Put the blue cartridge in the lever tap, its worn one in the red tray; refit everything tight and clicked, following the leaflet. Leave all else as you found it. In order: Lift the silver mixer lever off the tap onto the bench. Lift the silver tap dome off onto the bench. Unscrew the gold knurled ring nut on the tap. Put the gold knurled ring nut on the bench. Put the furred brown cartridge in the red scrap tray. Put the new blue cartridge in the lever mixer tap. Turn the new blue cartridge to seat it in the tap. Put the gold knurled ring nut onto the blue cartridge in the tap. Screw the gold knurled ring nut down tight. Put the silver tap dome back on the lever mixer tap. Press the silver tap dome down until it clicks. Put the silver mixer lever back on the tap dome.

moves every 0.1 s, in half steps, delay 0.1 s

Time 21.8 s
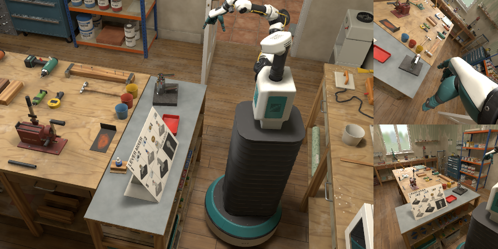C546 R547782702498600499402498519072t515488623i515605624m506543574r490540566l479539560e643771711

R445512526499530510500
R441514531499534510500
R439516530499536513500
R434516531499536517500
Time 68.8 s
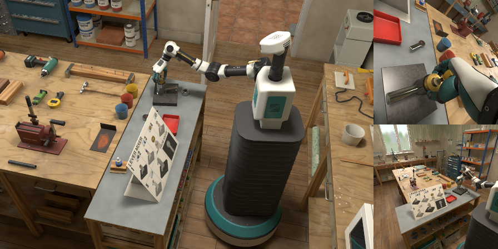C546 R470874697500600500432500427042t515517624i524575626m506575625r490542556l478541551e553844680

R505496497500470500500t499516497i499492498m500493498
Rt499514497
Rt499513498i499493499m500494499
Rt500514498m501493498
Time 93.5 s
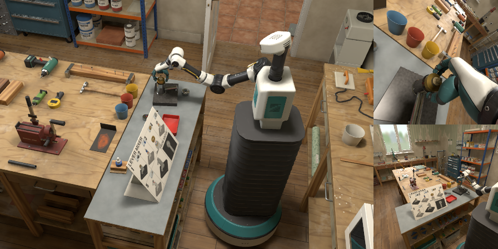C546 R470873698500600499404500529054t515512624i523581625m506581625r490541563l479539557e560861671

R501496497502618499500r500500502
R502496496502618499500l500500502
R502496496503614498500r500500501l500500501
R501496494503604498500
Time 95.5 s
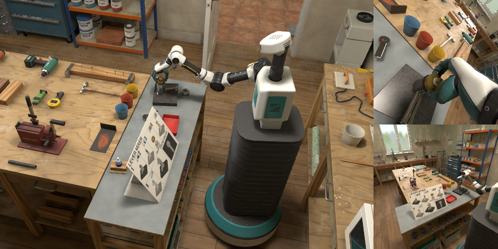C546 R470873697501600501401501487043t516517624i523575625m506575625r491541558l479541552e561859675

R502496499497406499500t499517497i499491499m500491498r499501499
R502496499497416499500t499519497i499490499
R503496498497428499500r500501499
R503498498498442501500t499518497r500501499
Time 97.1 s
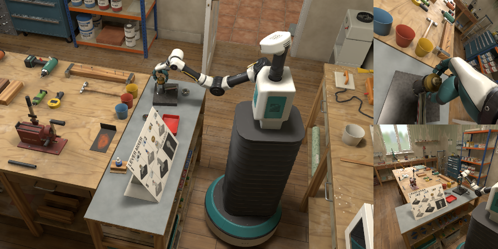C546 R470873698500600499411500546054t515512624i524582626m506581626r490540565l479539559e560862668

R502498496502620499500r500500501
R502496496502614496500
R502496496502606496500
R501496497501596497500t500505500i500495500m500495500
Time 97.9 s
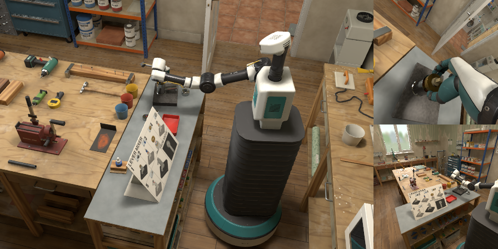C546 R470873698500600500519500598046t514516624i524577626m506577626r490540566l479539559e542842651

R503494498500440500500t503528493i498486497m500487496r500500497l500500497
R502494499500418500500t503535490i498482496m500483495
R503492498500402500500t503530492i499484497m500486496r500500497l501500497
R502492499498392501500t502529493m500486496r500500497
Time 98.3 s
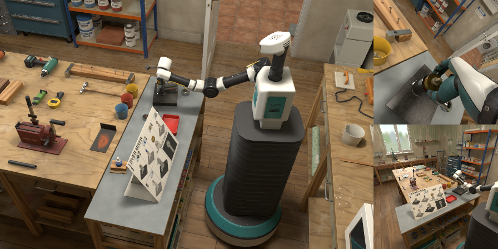C546 R470873697500600500475500597041t515519624i524575625m506575625r490540563l479539557e547851652

R502492499498384501500t501524495i499487498m500488497r500500497l501501498
R502490499501382502500t501519496i498490498m500491498r500500497l500501498
R503492498501380502500t501514498i498493499m500493499r500500497l500500498
R503494498498380501500t501510498i499494499m500495499l500500498
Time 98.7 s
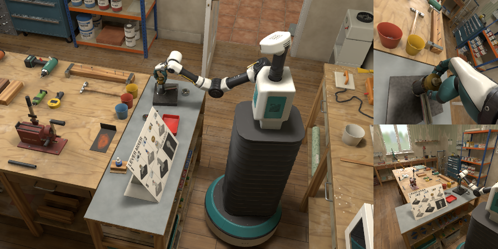C546 R470872698500600500413500549042t515518624i524575626m506575625r490540560l479540554e557861662

R501496497497382499500t501508499i499495499m500496499r500501498l500501498
R502496499497384499500t500508499i499496499
R503496498498392501500t500511498i499494499m500495498l500501499
R503494498497406502500t501515497i499492499m500494498r499501499l500501499
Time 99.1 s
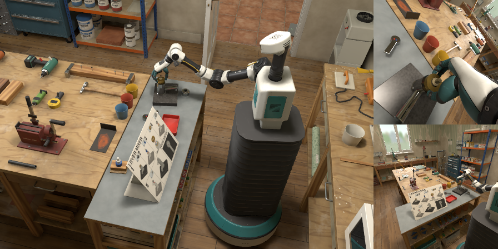C546 R470872698501600501405501470043t515517624i524576625m506575625r490541557l479541552e560856677

R502494496497416499500t501518497i499491499m500492498
R503494498497426499500t501520496i499490498m500491498r500501499
R502494496500442500500r500502499
R503494498500460500500t502527493i499486497m500487496
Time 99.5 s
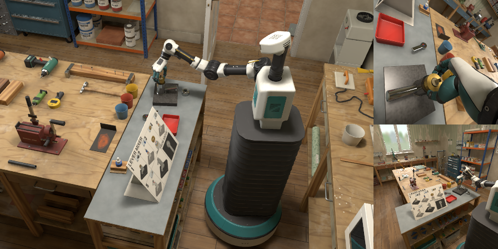C546 R470872698501600500436500423042t515518624i524575625m506575625r490542556l478542551e551841680

R504488495500480500500t502531492i498484497m500486496
R505484497t502532491m500485495
R505480497t502531492
R505474497t503529492i498485497m500486496
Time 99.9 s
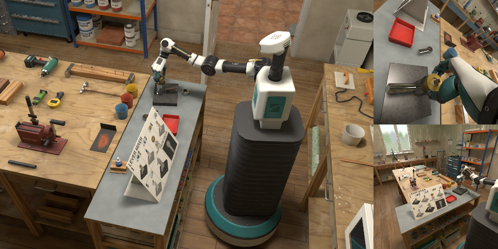C546 R469871697500600500446500416041t515518624i524575625m506575625r490543556l478542551e547832679

R505468497t502526493i498486497m500487496
R503464498t502524494i498488497m500489497
R503462498t502522495i499488498
R503468498t502521495i499489498m500490497
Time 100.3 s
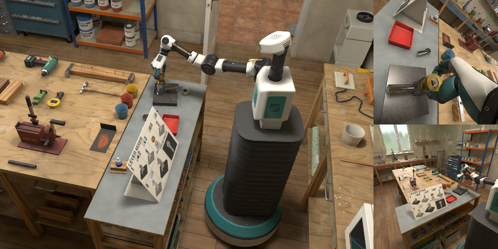C546 R469865698500600500446500416042t515518624i524575625m506575625r490543556l478542551e547830679

R505474497m500490498
R504480495t501520496
Rt502522495i498488498m500489497
hold
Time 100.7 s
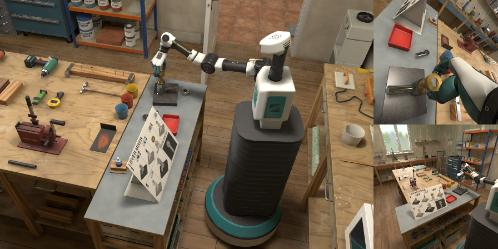C546 R470861698500600500446500416042t515518624i524575625m506575626r490543556l478542551e546828680

hold
R506494517500512500500
R510492541501528502500
R514490565501542502500
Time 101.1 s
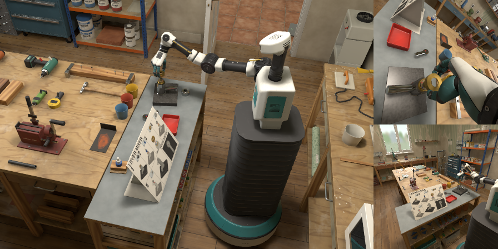C546 R470861700501600500442500419042t516518624i524575625m506575625r490543556l478542551e546828680

R516492573500552500500
R518502565500556500500
R520518546500558500500
R522536526501556502500
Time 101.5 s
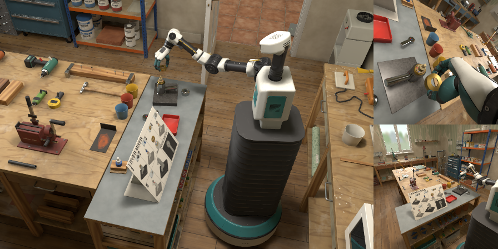C546 R473861714500600500417500445042t516518624i524575625m506575625r490543556l478542551e553835687

R524548511501556502500
R527562497500556500500
R527570487500556500500
R530574480500556500500
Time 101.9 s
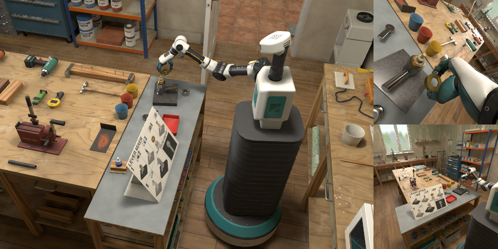C546 R477872716500600500402500481042t516518624i524575625m506575625r490543556l478542551e566851691

R529574479500554500500
R524564482500544500500
R517556486500532500500
R509546492500518500500
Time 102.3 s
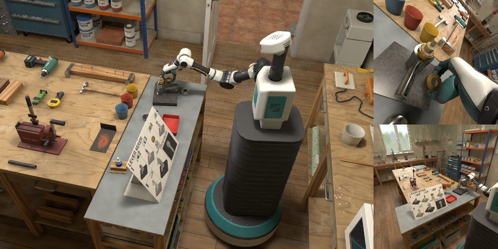C546 R482887712500600500401500515042t516518624i524575625m506575625r490543556l478542551e577865687

R506542494502508499500
R503536498
R503530498
R502516499
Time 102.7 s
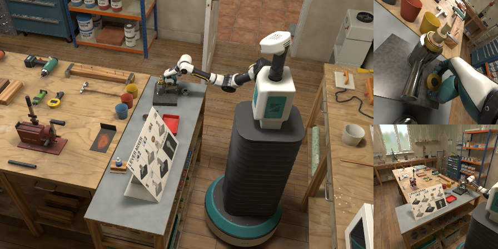C546 R483896712500600500402500521042t516518624i524575625m506575625r490543556l478542551e580869683

hold
Rt501523495
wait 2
Rt500512498i499494499m500494499
Rt500501500i500500501m500499500
R502500496t500498500i500502500m500502500
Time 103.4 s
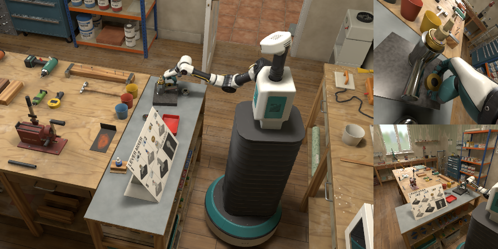C546 R483897712500600500402499521043t516517624i524575625m506575625r490543556l478542551e580870683

R502496496t500496500i500504500m500504500
R502478496500502500500t500491500i500511500m500511500r500499502l500499501
R502454499498504501500t499501500i499500500m500498500r500497510l501497509
R502438499494512506500t500516499i499490499m500491499r500498509l501498508
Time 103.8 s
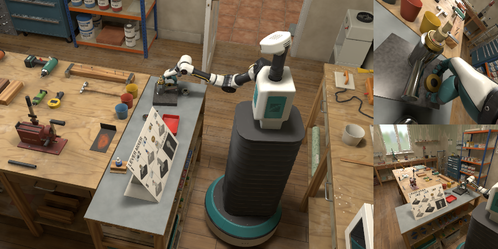C546 R483895712500600500402499522057t516510625i524583626m506582626r490542557l478541552e580870683

R504432500489522509500t502532494i499481497m500483496r500500503l500500503
R507432500484536513500t500501500i500499500m500499500r500500502l500500502
R506432501480544517500t499492501i500504501m500503501
R503436498479548519500m500505502
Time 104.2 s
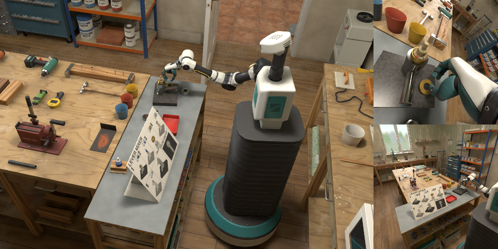C546 R483882712492599493408495540029t516527623i523571625m506571624r490541565l479539559e581868686

R501438494479548519500
R497442485479548519500
R495444477479548519500
R492448469479548519500
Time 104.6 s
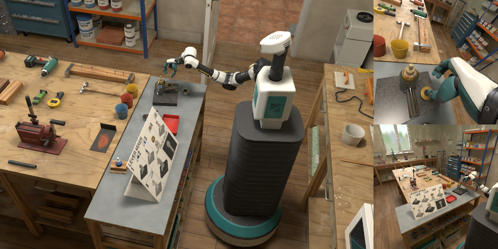C546 R482870710474595484428492569038t515520624i523574626m506574625r490540566l479539560e581868687

R489450464479548519500
R487456461480546517500
R486458459482542516500
R488468467485534514500
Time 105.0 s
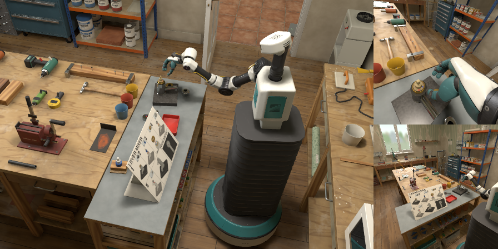C546 R479861703456588482455496589039t515520624i523574626m506574625r490540566l479539560e575870677

R492476477489526509500
R497486488493514504500
hold
hold
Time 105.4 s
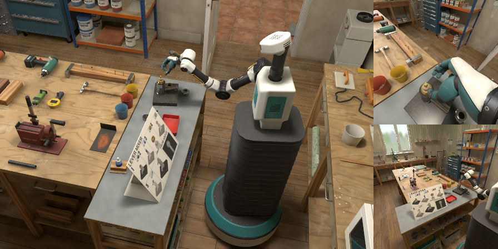C546 R477857700448584483470500595039t515520624i523574626m506574625r490540566l479539560e569870668

R503498498
hold
R496508493
R482526490
R474542489
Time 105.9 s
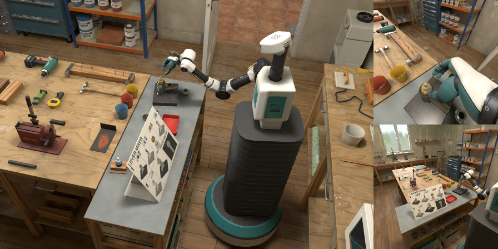C546 R476858699448584483470500595039t515520624i523574626m506574625r490540566l479539560e569870668

R476544489
R482542490501500502500t500512500i500488500m500488500
R491536494
R497526495t500505500i500494500m500495500
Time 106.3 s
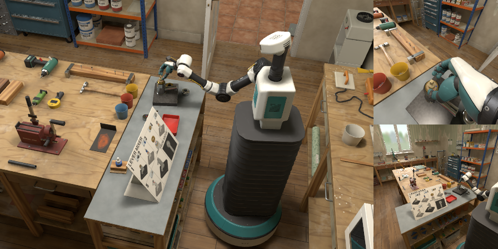C546 R471867698448584483470500595033t515523624i523571626m506571626r490540566l479539560e569872664

R501510497t501505499i500497499m500498499r500500499l500500499
Rt501510497i500495498m500496498r500500497l500500498
Rt502516495i499491497m499493497l501500497
Rr500500497
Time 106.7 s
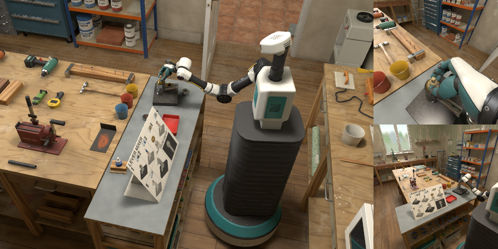C546 R471870698447584484470500595017t515531624i524563625m507563624r490540565l479539559e570873663

R502496499t501514496r500500497l501501497
R502476499r500500497
R502452496r500500497l500500498
R504434488500496500500t501512496i499493498r500500497l500500498
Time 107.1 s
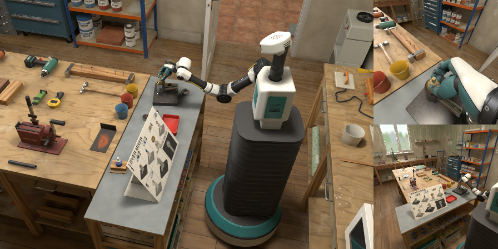C546 R471870698448584483470500595015t515532624i524563625m506562624r490540561l479539555e570873663

R508438476500488500500t501508498i499495499m500496500l500501498
R514466448500470500500m500496499r500501498l500501498
R518498421500454500500t503510497
R522520402500444500500t502510497i499494498l500501499
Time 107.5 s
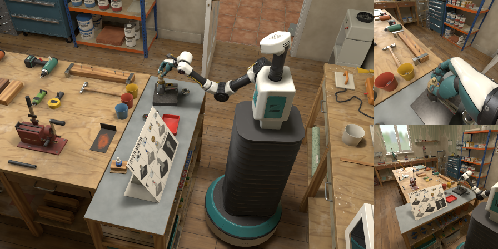C546 R472859693450584479461500592016t514532624i523563625m506562625r490541558l479540553e567870663

R522526395500442500500t502512497i499493498m500495498r499501499l500501499
R523530392500438500500t501513496i499492497m500494497
R521532393500438500500t501514495r500501499l500501499
R520532392500438500500t501515495i499491497m500493497r500501499
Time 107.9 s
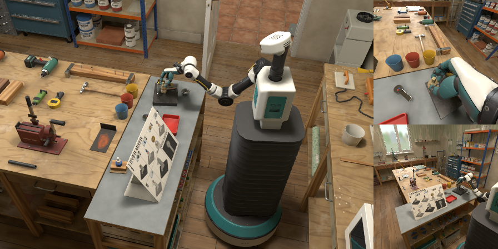C546 R476865672462584461428499570015t515532624i524563625m506562625r490542557l478541551e573876659

R520532392500438500500m500493498
R521532389497438499500
R522530390497438499500
R520530394500440500500
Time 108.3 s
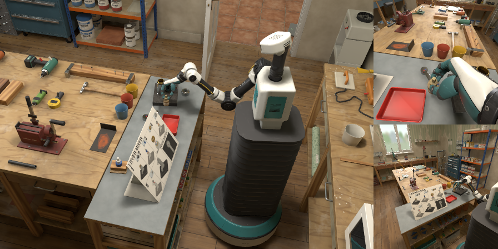C546 R480872650482584449406500533015t515533623i524562625m506562625r490543556l478542551e576879652

R519528397500444500500
R515522416500454500500
R513514439498466501500
R507506467498482501500
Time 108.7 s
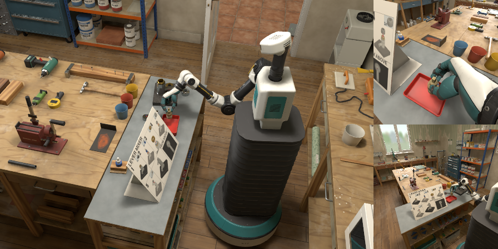C546 R484878630503584446400500495014t514533623i524562625m506562625r490543556l478542551e575879643

Rt502509498i499494499m500494498r500501500
hold
hold
Rt501510497
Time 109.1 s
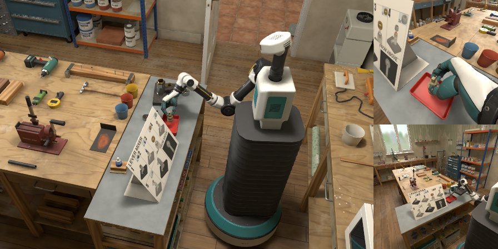C546 R485880626507584446401499487015t515532624i524562625m506562625r490543556l478542551e574879641

hold
hold
R500498500
hold
hold
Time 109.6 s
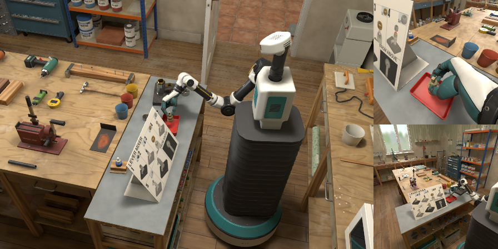C546 R485880626507584446401500487015t515532624i524562625m506562625r490543556l478542551e574879641

hold
R503516498497500502500
R503536498493500507500
R504546500493500507500t501511497i498494498
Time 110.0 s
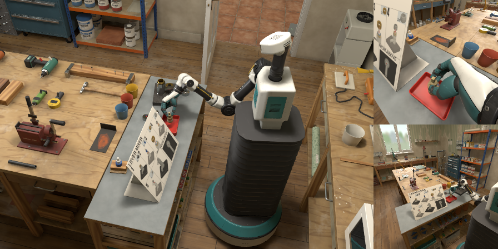C546 R485882626506583445401498487015t515532624i524562625m506562625r490543556l478542551e575879642

R502538499t501510497i498495498
R501532497
R502530496
R503518498
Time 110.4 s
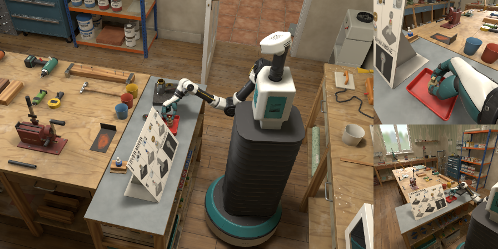C546 R485891626504582443401495487015t515532624i523562625m506562625r490543556l478542551e580882643

hold
hold
Rt501512497i499493498m500494497
Rt501514496m500493497
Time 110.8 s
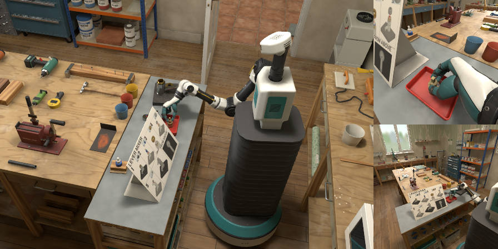C546 R485892626504582443401495487015t515532624i523562625m506562625r490543556l478542551e581883644

R501498497t500507498i500496499m500497499
Rt500499500i499500500m500500501
R501496497t500498500i500502500m500502500
Rt500496500i500504500m500504500
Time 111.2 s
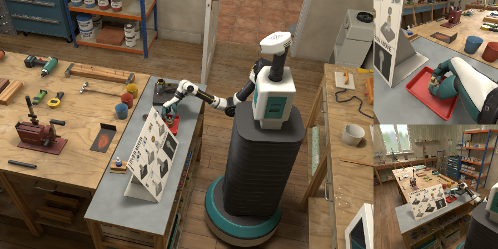C546 R485892626504582443401495487017t516530624i523563625m506562626r490543556l478542551e581883643

R502484499t500491500i500510500m500511500r500499502l500499501
R502464499r500500504l501497503
R505444497t500493500i500506500m500507500r500499504l500499504
R512438497r500496504l500499503
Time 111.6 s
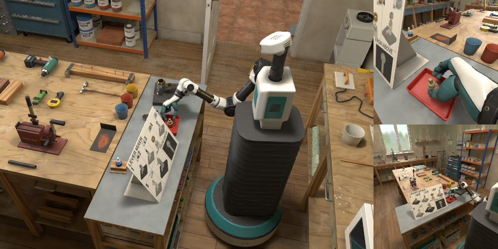C546 R485888626504582443401495487035t516522624i523572625m506573625r490543559l478540553e580882644

R527434497497498499500r500497504l501499505
R546432501495494496500r500498503
R562428503494492494500r500500502l501500504
R570426502494492494500r500500502l500500502
